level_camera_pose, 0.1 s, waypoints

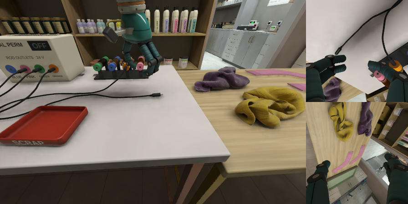R 397 -86 187, 28 70 66, -36 -56 75, 126, tips 0 -75 146, 12 74 147, -12 74 147. L -39 123 340, 5 99 15, -74 -6 67, 46, tips 0 32 130, 12 -31 131, -12 -31 130. Base. Head 11 35. Camera 194, 0 58 81, 100 0 0
R599479297528570566464444575126t500500500i500500500m500500500 L490531335505599515426494567046t500500500i500500500m500500500 B500500500 E500500

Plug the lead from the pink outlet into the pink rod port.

R599478297528570566464444574126 L499535328506599509465494594046t500502500 E500498
